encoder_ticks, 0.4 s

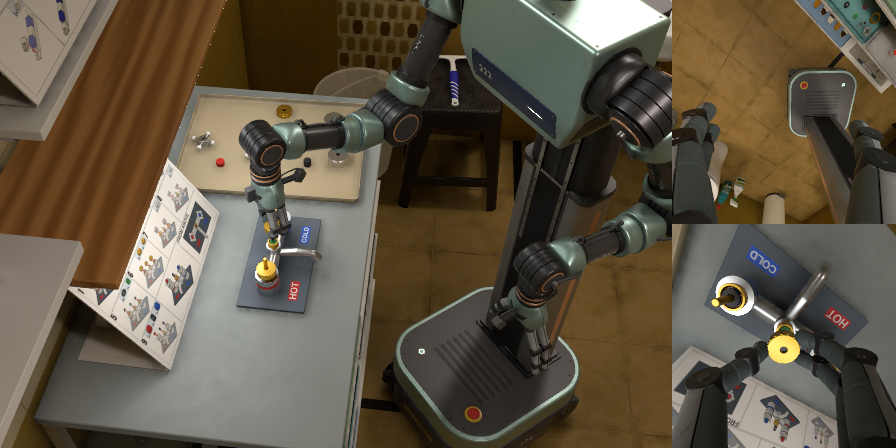R joints 25 -5 86 -5 -111 -88, 538 -208 978, 0 0 -100, 4 100 0, 23, tips 0 -23 146, 12 19 146, -12 17 147. L joints -32 6 130 7 -98 91, 243 249 896, -1 -2 -100, -7 -100 2, 126, tips 0 75 145, 12 -74 147, -12 -74 147. Torso joints 854. Base. Camera 996 778 2244, -34 -55 -76, -84 54 -1
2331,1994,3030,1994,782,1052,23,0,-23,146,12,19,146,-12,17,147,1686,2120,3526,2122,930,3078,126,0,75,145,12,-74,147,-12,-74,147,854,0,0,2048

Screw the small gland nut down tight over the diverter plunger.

2331,1993,3019,1993,793,1054,9,0,-12,143,12,11,144,-12,10,144,1686,2120,3526,2122,931,3078,126,0,75,145,12,-74,147,-12,-74,147,854,0,0,2048
